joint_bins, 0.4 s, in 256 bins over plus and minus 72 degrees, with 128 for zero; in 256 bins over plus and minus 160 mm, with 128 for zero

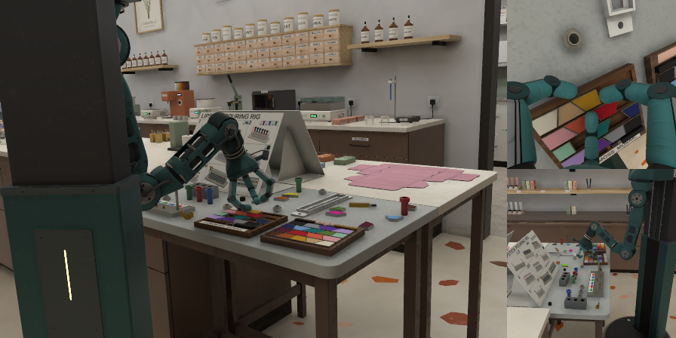R joints 57 3 126 20 -99 112, 272 -315 35, -11 -39 -91, -97 -16 19, 37, tips 0 -29 136, 17 10 132, -28 16 138. Torso joints 686. Base. Camera -947 -469 362, 97 13 -18, 13 -99 -5

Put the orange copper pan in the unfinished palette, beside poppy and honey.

132 155 90 167 122 119 75 128 128 128 132 130 131 131 126 127 128 128 128 128
